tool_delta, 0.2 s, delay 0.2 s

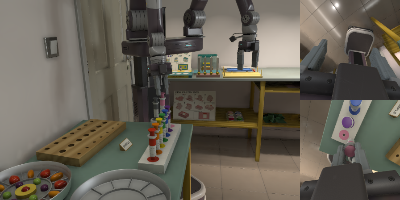R 40 264 1056, 7 97 -23, -95 -1 -32, 23. L 471 199 1246, 0 100 0, -85 0 -52, 94. Base. Camera 450, -1 27 96, 100 5 0

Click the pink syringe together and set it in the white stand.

R515473509503500491493 L500500500 B500500500
